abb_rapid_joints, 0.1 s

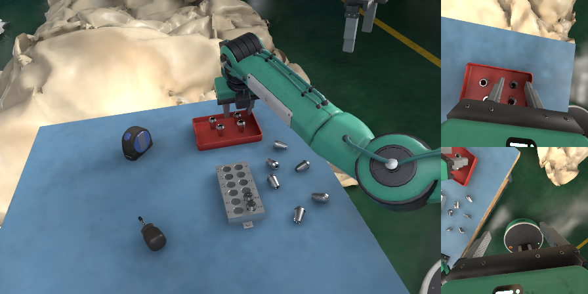R joints 82 8 -64 83 78 -114 71, 603 27 219, 0 0 -100, 0 -100 0, 110. L joints 64 20 -47 57 59 -78 -22, 825 184 43, 30 -29 -91, -71 -71 0, 46. Torso joints 574. Camera 388 816 545, 49 -61 -62, -82 -57 -7
T_ROB_R: MoveAbsJ [81.9,8.1,-63.7,83.1,77.9,-113.6,70.6], vmax, fine, tool0;
T_ROB_R: g_MoveTo 110.0;
T_ROB_L: MoveAbsJ [63.5,20.2,-46.6,57.3,59.3,-78.1,-22.0], vmax, fine, tool0;
T_ROB_L: g_MoveTo 46.0;
Set_torso [573.9];

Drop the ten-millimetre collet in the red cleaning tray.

T_ROB_R: MoveAbsJ [81.8,8.1,-63.7,83.2,77.9,-113.6,70.6], vmax, fine, tool0;
T_ROB_L: MoveAbsJ [65.8,21.7,-46.3,61.4,60.6,-82.3,-19.2], vmax, fine, tool0;
T_ROB_L: g_MoveTo 86.0;
